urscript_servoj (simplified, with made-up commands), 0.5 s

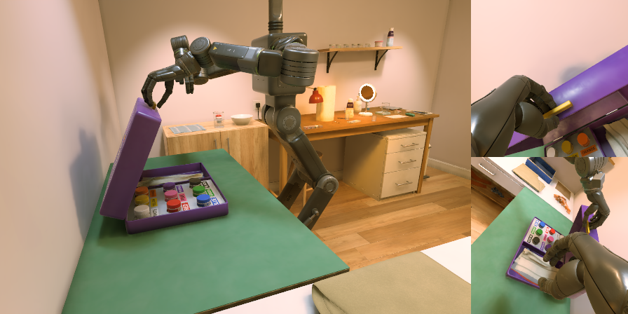R joints 75 21 -59 101 90 -78 -15, 394 50 352, 0 5 -100, 0 100 5, 28, tips 15 25 124, 23 69 125, 6 69 125, -10 40 66, -22 39 60. L joints 60 72 -54 117 44 -59 57, 521 330 339, 35 -7 -93, -94 -10 -34, 12, tips 15 -34 124, 21 -60 125, 4 -61 125, -12 -61 122, -28 -63 109. Torso joints 380. Base. Camera 457 1278 440, -19 -93 -31, -98 21 -4
right: servoj([1.3056, 0.3607, -1.0379, 1.7660, 1.5684, -1.3577, -0.2535])
right: rq_move(180)
right: set_thumb([0.015, 0.025, 0.124])
right: set_index([0.023, 0.069, 0.125])
right: set_middle([0.006, 0.069, 0.125])
right: set_ring([-0.010, 0.040, 0.066])
right: set_little([-0.022, 0.039, 0.060])
left: servoj([1.0460, 1.2557, -0.9416, 2.0398, 0.7707, -1.0225, 0.9923])
left: rq_move(223)
left: set_thumb([0.015, -0.034, 0.124])
left: set_index([0.021, -0.060, 0.125])
left: set_middle([0.004, -0.061, 0.125])
left: set_ring([-0.012, -0.061, 0.122])
left: set_little([-0.028, -0.063, 0.109])
set_torso([0.380])
set_base([0.000, 0.000, 0.0000])

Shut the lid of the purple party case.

right: servoj([1.3058, 0.3606, -1.0380, 1.7671, 1.5681, -1.3577, -0.2525])
right: set_thumb([0.015, 0.026, 0.125])
right: set_middle([0.006, 0.069, 0.126])
right: set_little([-0.021, 0.039, 0.059])
left: servoj([0.9497, 1.3412, -0.9442, 2.1429, 0.6234, -0.9186, 1.1038])
left: rq_move(224)
left: set_middle([0.003, -0.060, 0.125])
left: set_little([-0.028, -0.064, 0.109])
set_base([0.000, 0.000, -0.0001])
